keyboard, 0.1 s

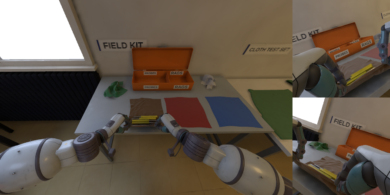R 72 566 329, -37 86 35, -22 -45 87, 0, tips 19 52 154, 31 60 154, 5 64 156. L -108 565 327, 37 86 35, -21 45 -87, 0, tips 21 -52 152, 30 -68 155, 6 -64 153. Base. Head 0 45. Camera 1448, 0 71 71, 100 0 0

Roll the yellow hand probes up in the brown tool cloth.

R> r2 w3 k2 L> r2 w3 k2
